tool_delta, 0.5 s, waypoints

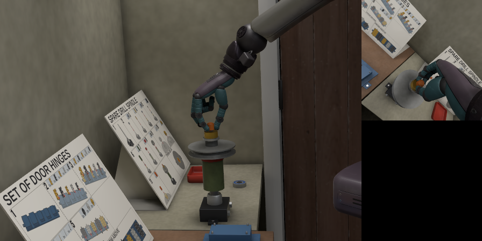R 55 318 1384, 0 100 0, -100 0 -3, 9, tips 15 35 123, 24 59 125, 5 58 124, -10 40 63, -21 39 56. Base. Camera 559, -1 21 98, 100 7 0

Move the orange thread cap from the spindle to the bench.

R500500487500500501491t503525489i497486494m500488495r500500496l500501496 B500500500
